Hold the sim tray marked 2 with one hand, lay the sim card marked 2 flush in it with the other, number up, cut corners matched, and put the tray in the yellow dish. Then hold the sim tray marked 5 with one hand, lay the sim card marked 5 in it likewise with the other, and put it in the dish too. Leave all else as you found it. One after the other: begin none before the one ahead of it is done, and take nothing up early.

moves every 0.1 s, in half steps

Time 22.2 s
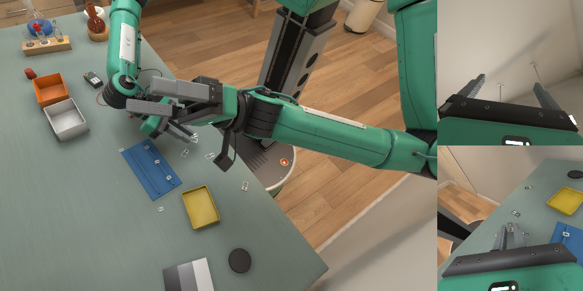C556 R491649352580556480476500403015e440602455 L475568307413460471549424457110e615601316

L509532428527476502500e492442450
L518534424523472501500e495444455
L527534423521472500500e496448463
L535532425517472499500e499452468
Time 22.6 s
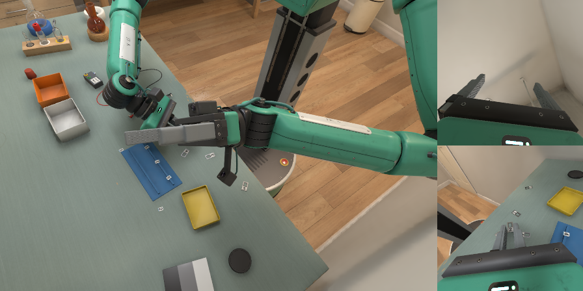C556 R491649353580556480476500403015e440602455 L477573296418464455555430455110e614591307

L500502500502500501500
hold
hold
hold
L501498504
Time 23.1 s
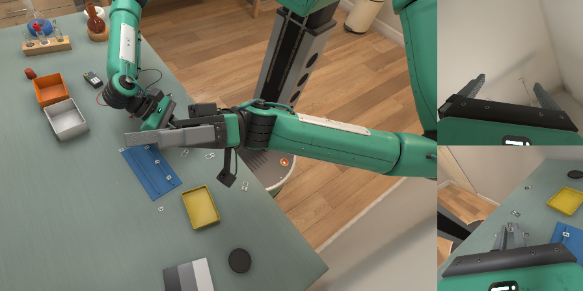C556 R491649352580556480476500403015e440602455 L477573295418464455556431454110e614591308

hold
L499500498501498498500
L497508491504494499500
L494516479511488499500
L491530468518482495500
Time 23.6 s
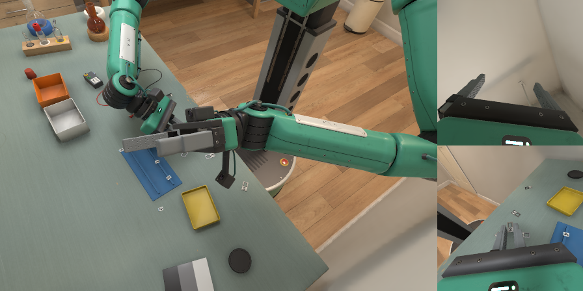C556 R491649352580556480476500403015e440602455 L476575293420467450557432454110e612593308

L487542461523478492500
L485558458526476489500
L485576458532472484500
L484594462540470478500e447540524
